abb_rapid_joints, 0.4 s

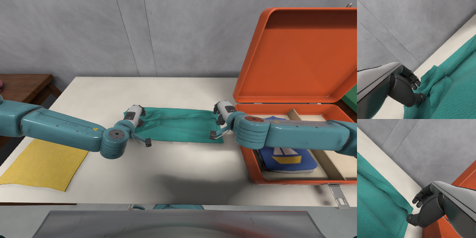R joints 74 52 -90 137 8 -85 89, 484 -170 72, 31 0 -95, 95 0 31, 30, tips 15 24 124, 22 70 125, 4 69 126. L joints 95 43 -125 132 -4 -85 115, 496 167 48, 44 0 -90, -90 0 -44, 20, tips 15 -29 124, 21 -64 125, 4 -65 125. Torso joints 228. Base. Head 0 54. Camera 174 0 491, 58 0 -81, 0 -100 0
T_ROB_R: MoveAbsJ [74.1,51.7,-89.8,136.6,7.9,-84.9,89.3], vmax, fine, tool0;
T_ROB_R: g_MoveTo 30.4;
T_ROB_R: Set_thumb [14.9,24.2,124.5];
T_ROB_R: Set_index [21.5,69.7,125.4];
T_ROB_R: Set_middle [3.7,69.5,125.5];
T_ROB_L: MoveAbsJ [95.3,43.5,-124.7,132.4,-4.5,-85.5,114.6], vmax, fine, tool0;
T_ROB_L: g_MoveTo 20.3;
T_ROB_L: Set_thumb [14.7,-29.1,124.4];
T_ROB_L: Set_index [21.0,-64.2,125.3];
T_ROB_L: Set_middle [4.2,-64.6,125.1];
Set_torso [227.9];
Set_base [0.0,0.0,0.0];
Set_head [0.1,54.5];

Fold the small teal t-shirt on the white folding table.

T_ROB_R: MoveAbsJ [75.2,51.7,-90.9,136.7,8.2,-85.0,90.0], vmax, fine, tool0;
T_ROB_R: g_MoveTo 30.3;
T_ROB_R: Set_thumb [15.0,23.9,124.5];
T_ROB_R: Set_index [21.5,69.8,125.3];
T_ROB_R: Set_middle [3.7,69.6,125.5];
T_ROB_L: MoveAbsJ [95.9,44.0,-125.9,136.3,-3.4,-87.9,115.0], vmax, fine, tool0;
T_ROB_L: g_MoveTo 23.5;
T_ROB_L: Set_thumb [14.8,-27.8,124.4];
T_ROB_L: Set_index [21.0,-66.5,125.3];
T_ROB_L: Set_middle [4.2,-65.7,125.2];
Set_head [-0.1,54.4];
